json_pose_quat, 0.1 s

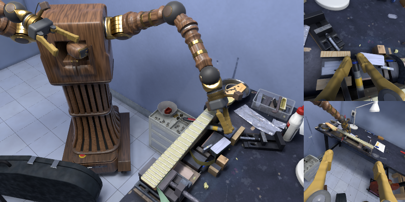R 387 53 325, 43 81 -41, 89 -45 6, 100. L 602 624 73, 61 30 -73, 73 -57 37, 14. Camera 1159 289 731, -74 7 -67, 8 100 1
{"right": {"position": [0.387, 0.053, 0.325], "rotation": [0.266, -0.706, -0.452, -0.476], "gripper": 0.100}, "left": {"position": [0.602, 0.624, 0.073], "rotation": [0.021, 0.808, 0.461, 0.366], "gripper": 0.014}}

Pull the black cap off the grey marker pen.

{"right": {"rotation": [0.265, -0.706, -0.452, -0.477]}, "left": {"position": [0.618, 0.647, 0.100], "rotation": [-0.013, 0.790, 0.433, 0.434], "gripper": 0.000}}
